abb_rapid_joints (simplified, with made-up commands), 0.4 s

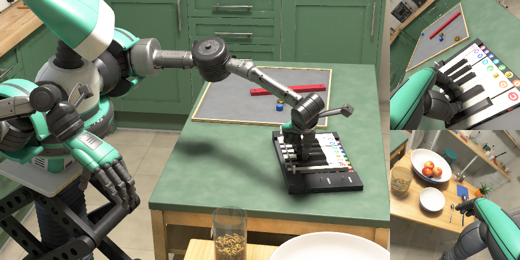R joints 61 112 -22 132 -79 69 -147, 403 -332 218, 1 0 -100, 100 1 1, 96, tips 15 -12 123, 21 106 124, 4 106 125, -13 107 122, -28 104 102. L joints 110 11 -116 41 90 -112 145, 627 243 50, 1 5 -100, 52 -86 -4, 6, tips 15 -37 124, 24 -58 125, 6 -58 125, -10 -42 56, -22 -42 51. Torso joints 180. Base. Camera 1086 -1215 915, -42 78 -46, 89 45 -4
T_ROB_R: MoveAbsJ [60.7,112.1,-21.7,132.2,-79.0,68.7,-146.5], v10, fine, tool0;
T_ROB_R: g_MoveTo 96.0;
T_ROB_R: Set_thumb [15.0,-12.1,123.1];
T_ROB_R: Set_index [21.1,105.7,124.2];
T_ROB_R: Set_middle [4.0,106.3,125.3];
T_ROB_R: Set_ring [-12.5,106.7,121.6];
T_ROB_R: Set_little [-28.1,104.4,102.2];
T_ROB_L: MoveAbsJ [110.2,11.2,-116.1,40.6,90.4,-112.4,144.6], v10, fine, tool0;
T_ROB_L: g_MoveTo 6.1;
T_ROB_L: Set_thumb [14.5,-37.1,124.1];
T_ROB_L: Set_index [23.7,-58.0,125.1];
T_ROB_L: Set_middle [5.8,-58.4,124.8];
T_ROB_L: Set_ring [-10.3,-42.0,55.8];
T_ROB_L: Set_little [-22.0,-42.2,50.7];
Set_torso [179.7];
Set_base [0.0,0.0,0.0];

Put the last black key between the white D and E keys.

T_ROB_R: MoveAbsJ [60.7,112.1,-21.7,132.2,-79.0,68.6,-146.6], v10, fine, tool0;
T_ROB_R: Set_thumb [14.9,-12.0,123.1];
T_ROB_L: MoveAbsJ [109.8,10.6,-116.0,39.2,90.5,-112.6,143.6], v20, fine, tool0;
T_ROB_L: g_MoveTo 0.0;
T_ROB_L: Set_thumb [16.6,-49.2,120.0];
T_ROB_L: Set_index [22.7,-50.9,122.1];
T_ROB_L: Set_middle [5.6,-51.8,121.6];
T_ROB_L: Set_ring [-10.3,-43.0,55.8];
T_ROB_L: Set_little [-21.5,-41.7,50.8];
Set_base [0.0,-0.1,0.0];
